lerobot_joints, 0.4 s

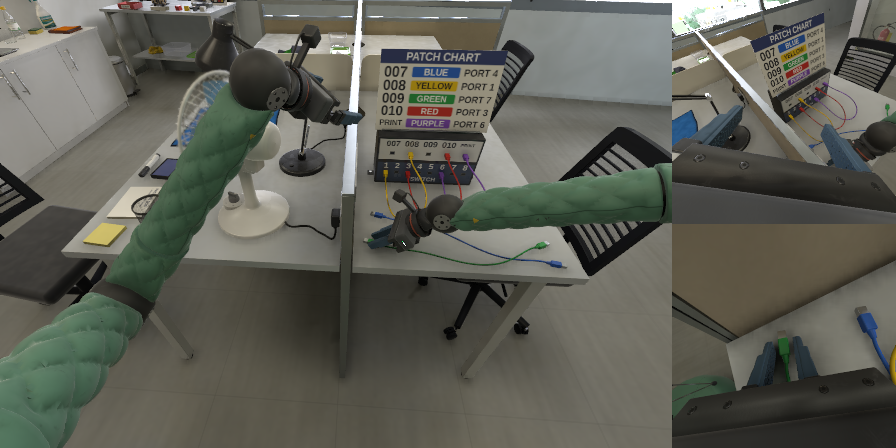R joints 90 53 -119 114 -93 16 -13, 717 -135 17, 28 68 -68, 93 -38 0, 26. L joints 50 19 -35 122 -145 80 -1, 774 -32 375, 72 -56 -42, -70 -62 -36, 110. Torso joints 612. Base. Camera 146 -6 625, 72 -3 -69, -4 -100 0
{"right_j1.pos": 90.2, "right_j2.pos": 53.2, "right_j3.pos": -119.2, "right_j4.pos": 113.8, "right_j5.pos": -92.9, "right_j6.pos": 16.4, "right_j7.pos": -12.5, "right_grip.pos": 23, "left_j1.pos": 49.7, "left_j2.pos": 19.3, "left_j3.pos": -34.6, "left_j4.pos": 122.3, "left_j5.pos": -144.5, "left_j6.pos": 79.6, "left_j7.pos": -0.6, "left_grip.pos": 100, "t1.pos": 611.6, "forward.pos": 0.0, "left.pos": 0.0, "turn_left.pos": 0.0}

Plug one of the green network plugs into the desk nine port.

{"right_j1.pos": 90.2, "right_j2.pos": 53.1, "right_j3.pos": -119.2, "right_j4.pos": 113.8, "right_j5.pos": -93.0, "right_j6.pos": 16.7, "right_j7.pos": -12.4, "right_grip.pos": 0, "left_j1.pos": 49.7, "left_j2.pos": 19.3, "left_j3.pos": -34.6, "left_j4.pos": 122.3, "left_j5.pos": -144.5, "left_j6.pos": 79.6, "left_j7.pos": -0.6, "left_grip.pos": 100, "t1.pos": 611.6, "forward.pos": 0.0, "left.pos": 0.0, "turn_left.pos": 0.0}
